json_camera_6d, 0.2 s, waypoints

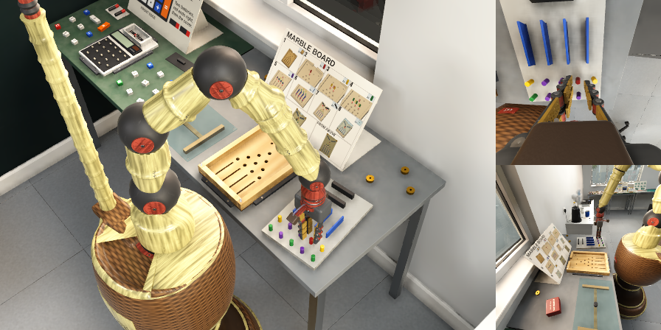R 182 199 1690, 6 63 77, 74 49 -46, 25. Camera 1499, -5 -64 -77
{"arm": {"position": [0.182, 0.199, 1.690], "rotation": [0.673, -0.594, 0.440, 0.737, 0.494, -0.461], "gripper": 0.025}}

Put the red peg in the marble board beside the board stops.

{"arm": {"position": [0.183, 0.207, 1.701], "rotation": [0.673, -0.594, 0.441, 0.737, 0.494, -0.461], "gripper": 0.000}}
